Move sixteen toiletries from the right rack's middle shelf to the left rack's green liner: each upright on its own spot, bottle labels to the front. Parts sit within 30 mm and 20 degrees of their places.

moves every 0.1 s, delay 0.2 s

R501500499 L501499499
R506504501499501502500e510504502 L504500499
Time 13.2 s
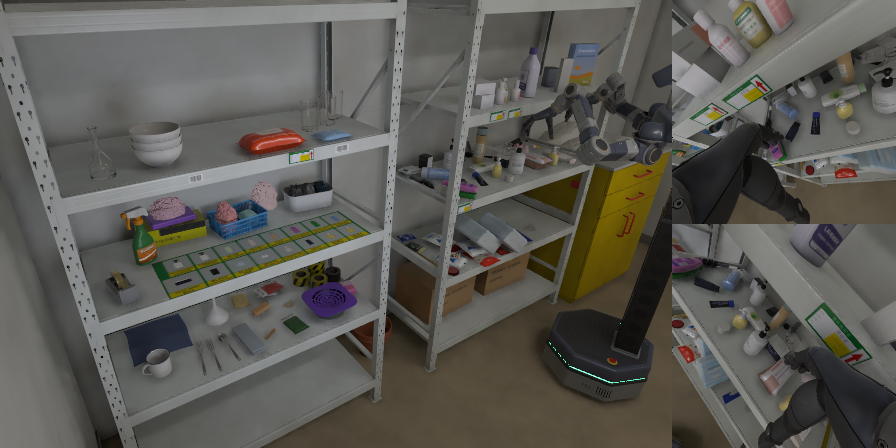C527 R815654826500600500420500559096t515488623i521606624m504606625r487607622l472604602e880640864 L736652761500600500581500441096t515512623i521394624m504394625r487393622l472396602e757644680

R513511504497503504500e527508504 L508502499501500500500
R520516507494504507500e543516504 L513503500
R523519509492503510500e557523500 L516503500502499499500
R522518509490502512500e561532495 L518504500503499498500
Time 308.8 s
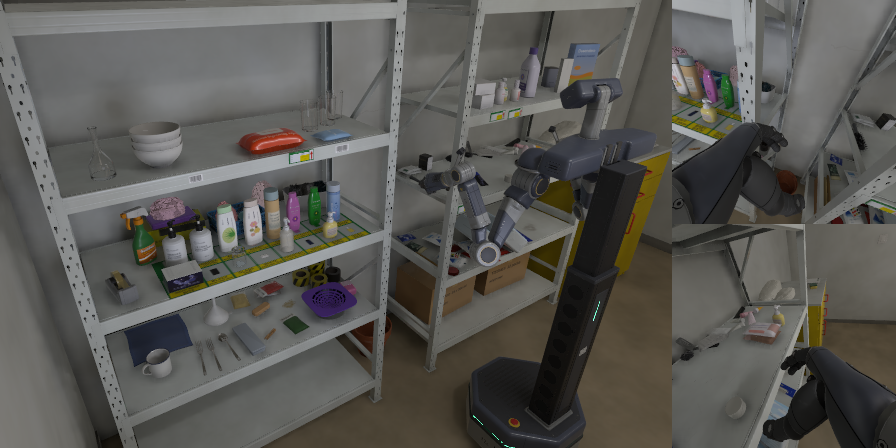C527 R763692787458571556583505556076t515501624i524592625m506592625r490541566l478539559e787721710 L608680678529571565591500460072t515497624i524410625m506410626r490460566l478461559e640713604

B500444500
B500446499
B500449499
B500452500
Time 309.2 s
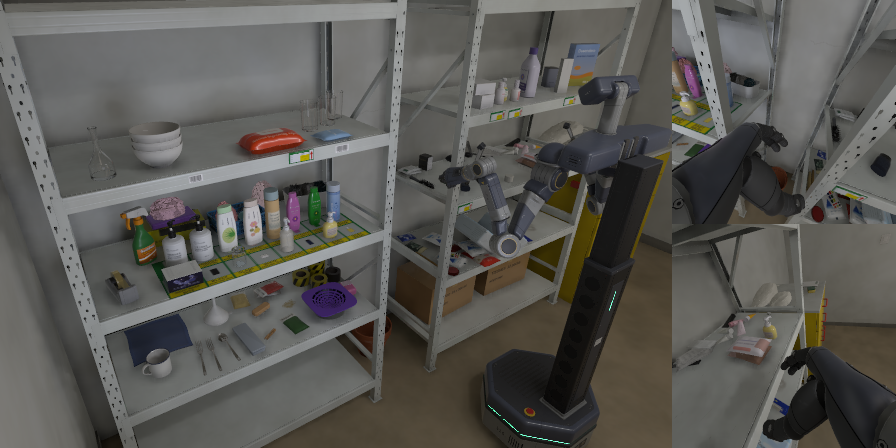C527 R786692801458571556583506555076t515501624i524592625m506592625r490541566l478539559e810721723 L631680692529571564591500459072t515497624i524410625m506410626r490460566l478461559e662713618

B500454500
B500457499
B500460499
B500463500
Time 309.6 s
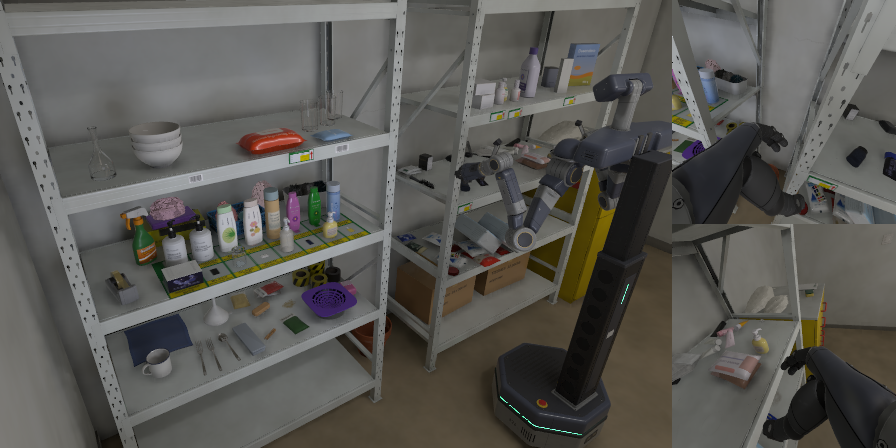C527 R805692812458571556583506555076t515501624i524592625m506592625r490541566l478539559e829721735 L650680704529571564591500459072t515497624i524410625m506410626r490460566l478461559e681713629

B500467500
B500470500
B500473500
B500477500
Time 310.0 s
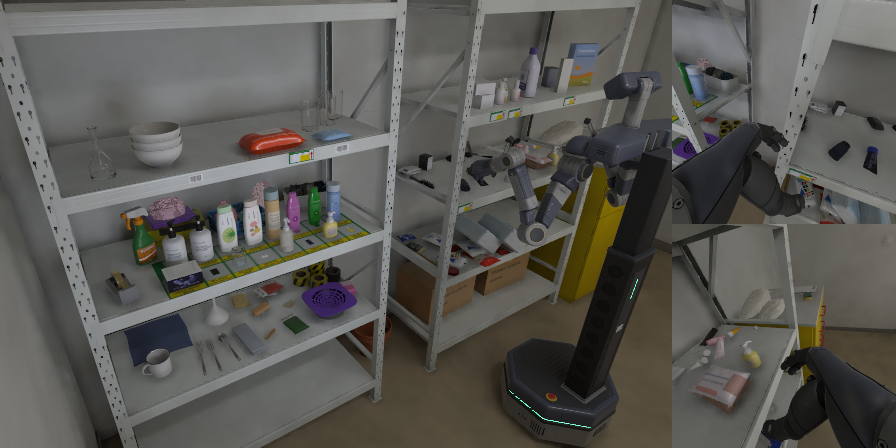C527 R820692821458571556583506555076t515501624i524592625m506592625r490541566l478539559e843721743 L664680713529571564591500459072t515497624i524410625m506410626r490460566l478461559e695713638

B499481500
B499484500
B500487500
B501491499
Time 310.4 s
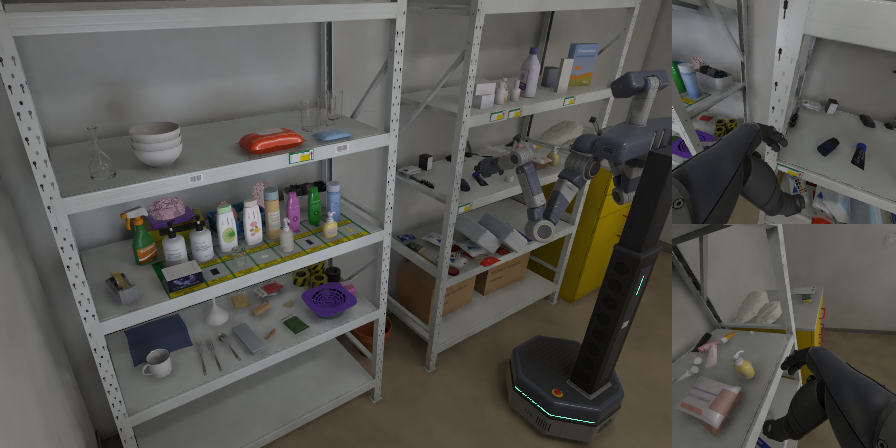C527 R829692827458571556583506555076t515501624i524592625m506592625r490541566l478539559e852721749 L673680718529571564591500459072t515497624i524410625m506410626r490460566l478461559e704713644

B500495500
hold
hold
hold
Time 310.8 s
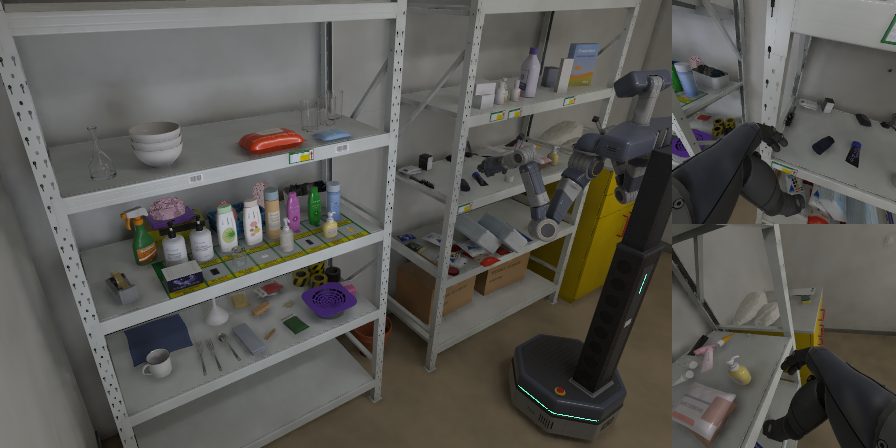C527 R833692829458571556583506555076t515501624i524592625m506592625r490541566l478539559e856721751 L677680721529571564591500459072t515497624i524410625m506410626r490460566l478461559e708713646

hold
hold
hold
R501501503t500506500i500495500m500495500 L508501509500503502500t500494500i500505500m500505500
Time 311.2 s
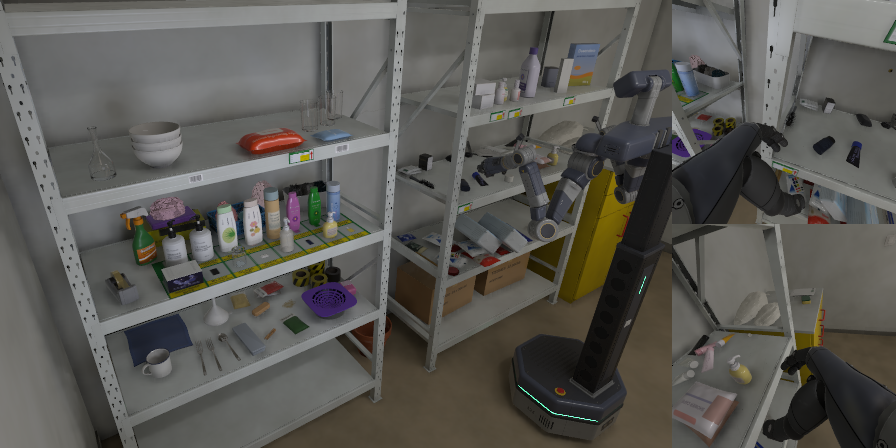C527 R832692828458571557583505555076t515501624i524592625m506592625r490541566l478539559e856721751 L676680720529571564591500459072t515497624i524410625m506410626r490460566l478461559e708713646

R501502506499500499500 L514504518499506504500
R501502508t500506500i500495500m500495500 L519506525499509506500i500505500m500505500
R500503509499500499500t500501500i500501500m500499500 L522506530499512508500t500495500
R501504511498501499500t500507500i500497500m500496500r500500499 L521505529498514509500t500487500i499506500m500506499r500500498l501500498
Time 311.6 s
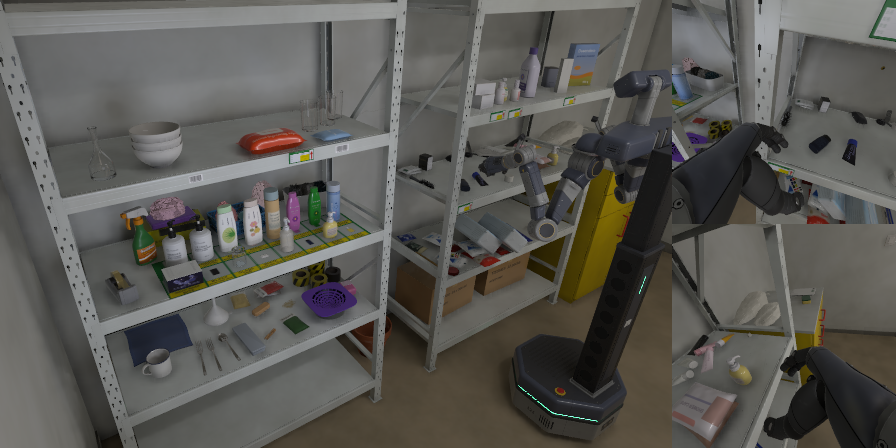C527 R832693830458572556583505555068t515506624i524588625m506589625r490541566l478539559e856721752 L679681724530572563589502455064t515493624i524413625m506413626r490460566l478461559e708714647

R501503513497501498500t500502500m500497500r500499500 L519504525499514509500t499500500i500501500m500501500r500500501l501500500
R500503514496501498500t500509500i500495500m500496500r500500499 L516504522499514510500i500499500r500500501e494497505
R500505514496501497500t500499500i500499500m500499500r500500501 L515504519499515510500t500507500
R500505515495500497500 L514503518499515510500
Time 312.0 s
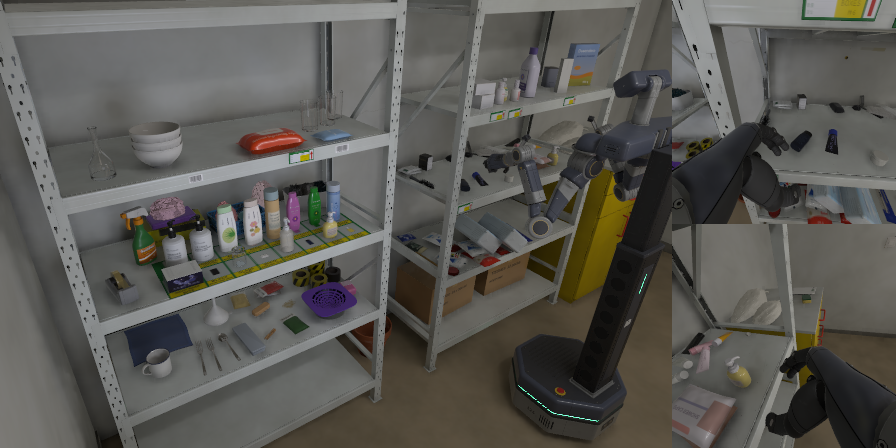C527 R832695835460574554584505554059t515511624i524585625m506585625r490540566l478539559e857719755 L688684737532577555578512438051t515484624i524418625m506418625r490460565l479461558e706714653

R499505517494500497500 L513503518499514510500
R500506518494501497500 L513504518499514510500
R499508518495501496500 L514504518498514510500
R498508518495501496500r500500499e501489515 L515505518498514510500
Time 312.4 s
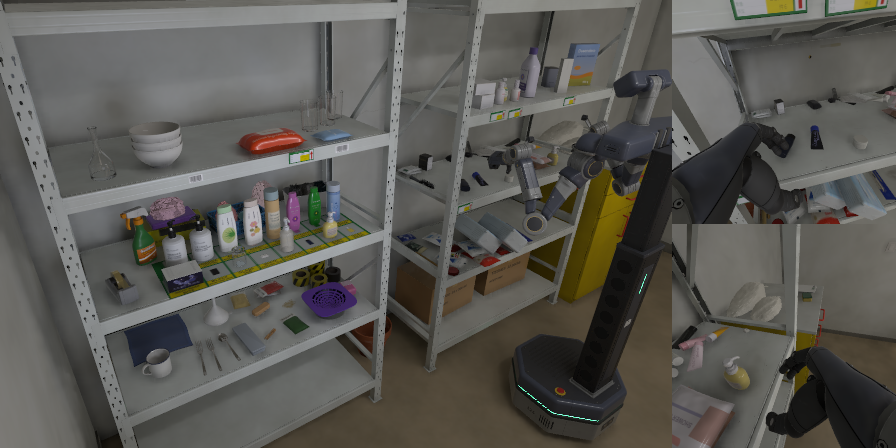C527 R832697842464580548584506553058t515511624i524584625m506584625r490540567l478539559e857714762 L694686745531583546559521422060t515491624i524416625m506416626r490460566l479461559e703712655

R497508517495501496500e500488516 L516506519499515510500
R498508517495501496500 L516507521499515509500
R497507517495501496500 L517507523498514509500
R497506516495501496500 L518509525498514510500
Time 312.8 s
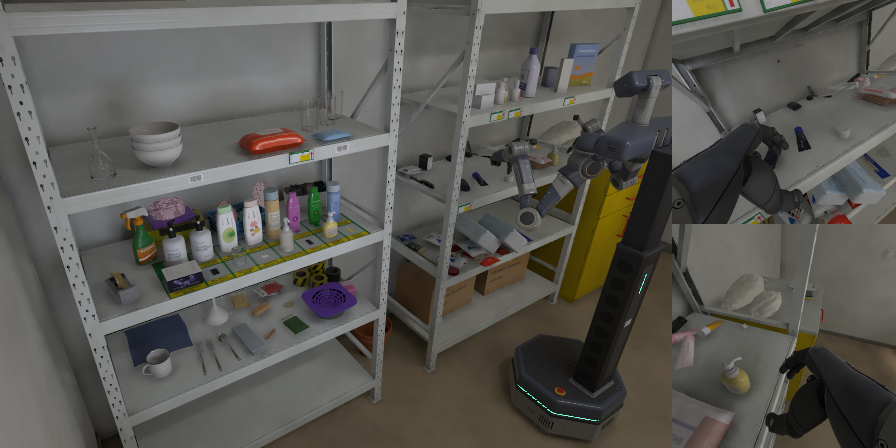C527 R831701850469585542585506552059t515510624i524584625m506584625r490540566l478539559e857710769 L700689753527589538539526412060t515491624i524416625m506416626r490460566l479461559e698709660

R496505516495501496500 L520511526498514510500e487488520
R496504515495501496500 L521511528498514509500
R497502514495501495500 L521511529498515509500
R496500513495501495500 L522511530498515509500
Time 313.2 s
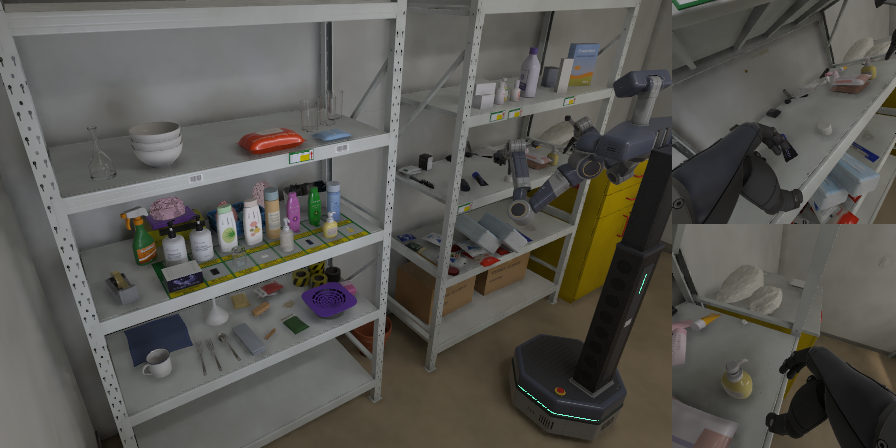C527 R830705858476591534587504550059t515510624i524584625m506584625r490540566l478539559e855704776 L708694765520594528511526404060t515491624i524416625m506416626r490460566l479461559e692705668

R495499513495501496500 L523510531498514509500
R496498512495501496500 L523510531498514509500
R496497511495500496500 L523509532498515509500e497481536
R496496510496500496500 L523508532498515509500e499479538
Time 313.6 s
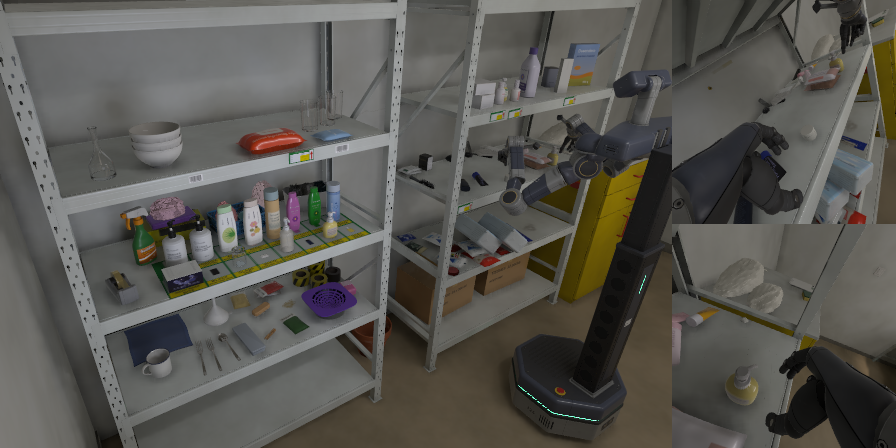C527 R828706865483595526588503548059t515510624i524584625m506584625r490540566l478539559e851698783 L718699779512597520485522404060t515491624i524416625m506416626r490460566l479461559e688699682

R496496508496501497500 L523507532498515509500e503480539
R496497507496501497500 L522506531498515509500e507480539
R496497506497500497500 L521505531498514509500e511480538
R496497506 L519505528499514508500e513481535
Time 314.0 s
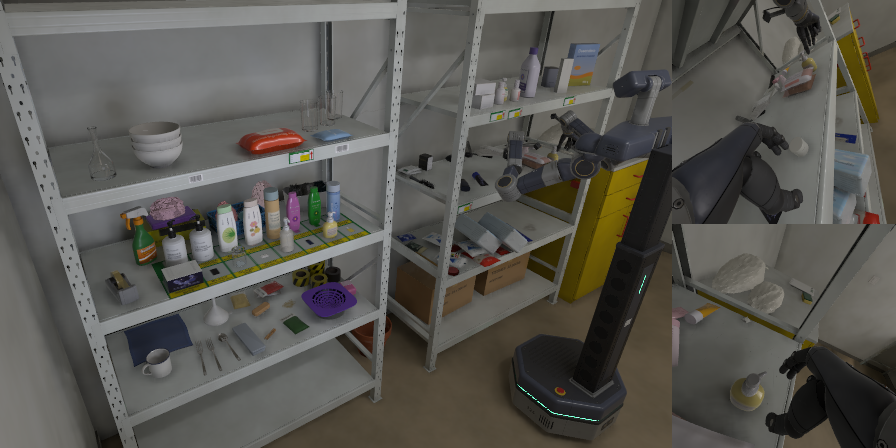C527 R826705870489598519588501547059t515510624i524584625m506584625r490540566l478539559e847691788 L728703794502599514460514409060t515491624i524416625m506416626r490460566l479461559e688690699

R495498506499500499500 L516504524499514508500e514483531
R495498506 L511503518499513508500
R495498507 L507504513499510506500
R495498506 L503509511500505503500
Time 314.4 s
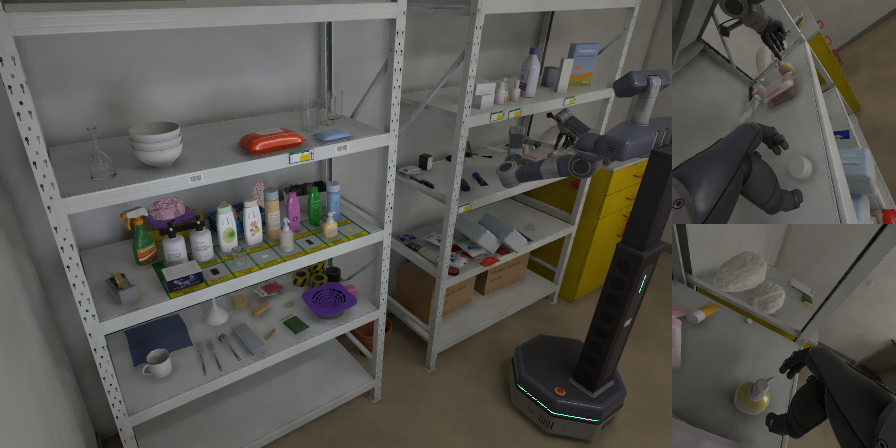C527 R825705873491598516588500547059t515510624i524584625m506584625r490540566l478539559e844686791 L735705806493599512442506419060t515491624i524416625m506416626r490460566l479461559e694681714

R496499504 L499512511500502501500
R497498501 L498508506
hold
R500499498
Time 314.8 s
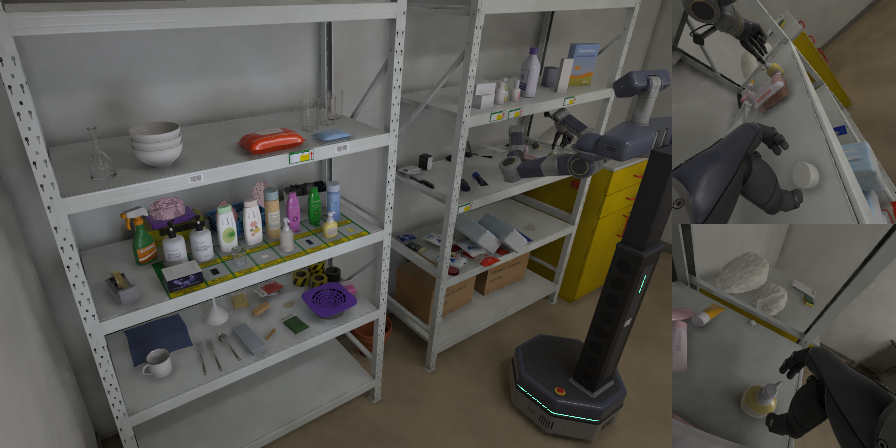C527 R823705877492599515588500547059t515510624i524584625m506584625r490540566l478539559e841683793 L738709814487599511432499427060t515491624i524416625m506416626r490460566l479461559e698679720

L500499498
R500501498 L499501498
R497509499 L498510499
R495518500 L496519499501500500500
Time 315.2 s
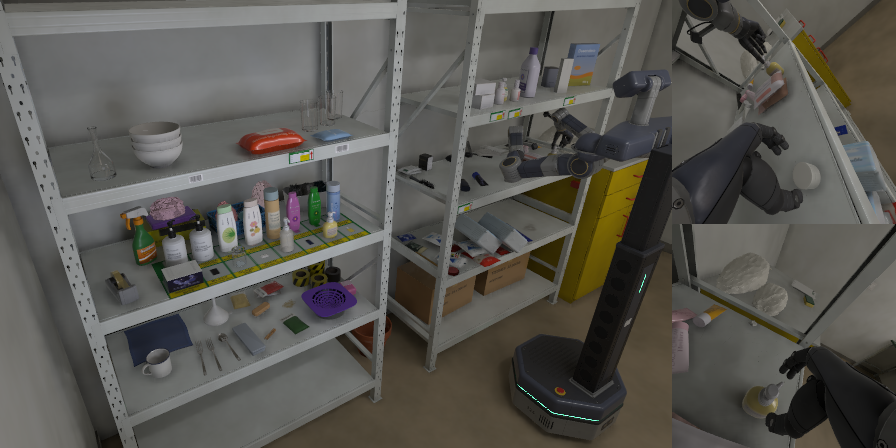C527 R822704877492598515588500547059t515510624i524584625m506584625r490540566l478539559e841683793 L738710814487599511432500427060t515491624i524416625m506416626r490460566l479461559e698679721

R496523501 L495523500
R497523501e498505497 L495524501
R497520501e498503498 L497521501
R498516501 L498517500
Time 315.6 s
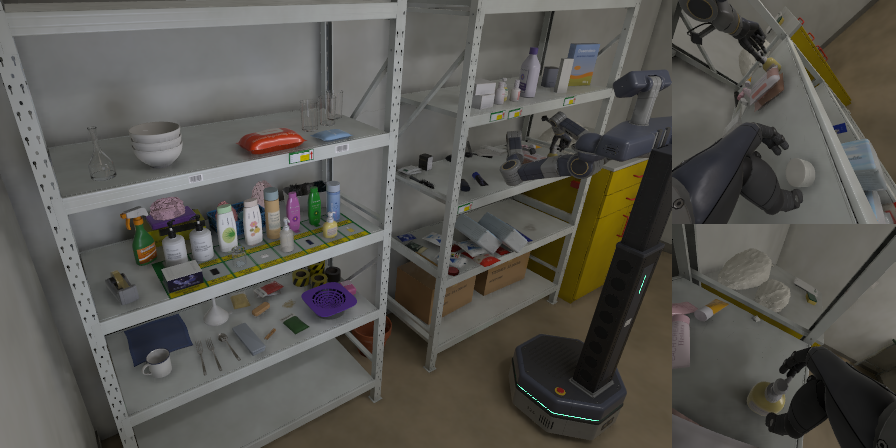C527 R821712878492599515588500547059t515510624i524584625m506584625r490540566l478539559e839686792 L736717815487598512432500427060t515491624i524416625m506416626r490460566l479461559e699683719

R499513500 L499512499
R499508499 L499508499
R499503498 L499504499
R500500498
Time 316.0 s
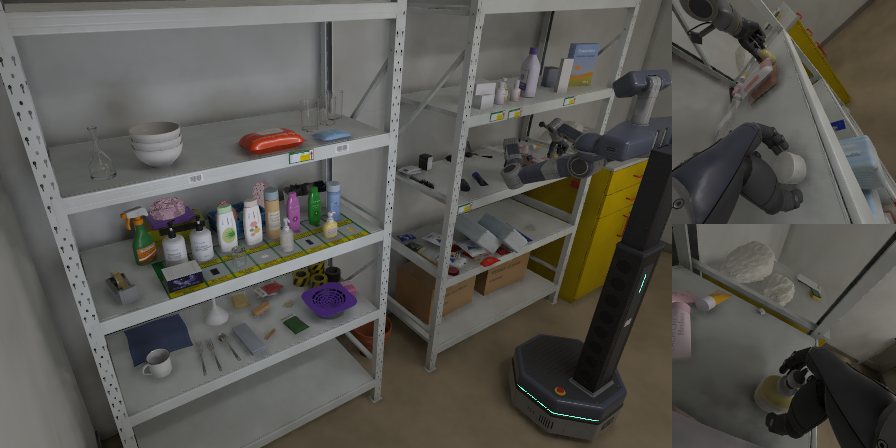C527 R820720879492599515588500547059t515510624i524584625m506584625r490540566l478539559e839687791 L735725816487598512432500427060t515491624i524416625m506416626r490460566l479461559e701686718

hold
Rt500504500i500496500m500496500 Lt500495500i500504500m500505500
Rt500505500i500495500m500495500 Lt500494500i500505500
Rt500505500i500495500m500495500 Lt500494500i500505500m500505500
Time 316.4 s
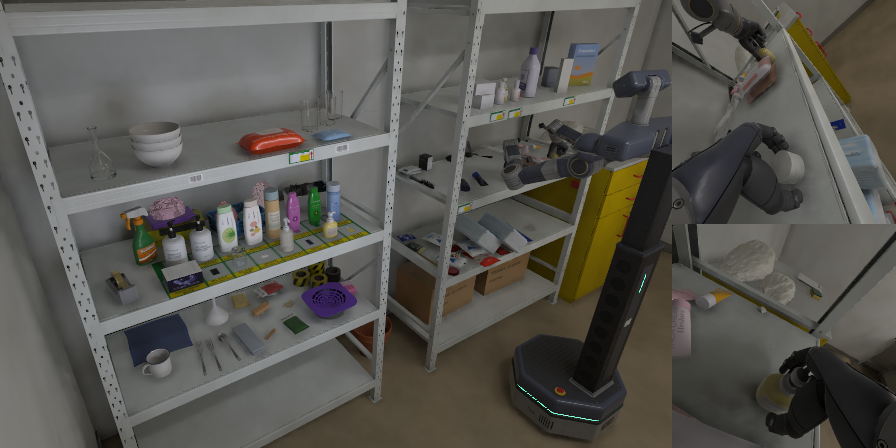C527 R820721879492598515588500547059t515510624i524584625m506584625r490540566l478539559e839688791 L735727816487598512432500427060t515491624i524416625m506416626r490460566l479461559e701687718

Rt500504500i500495500m500495500 Lt500495500i500505500m500506500
Rt500504500i500495500m500495500 Lt500496500i500505500m500506500
Rt500504500i500495500m500495500 Lt500496500i500505500m500506500
Rt500504500i500495500m500495500 Lt500496500i500505500m500506500
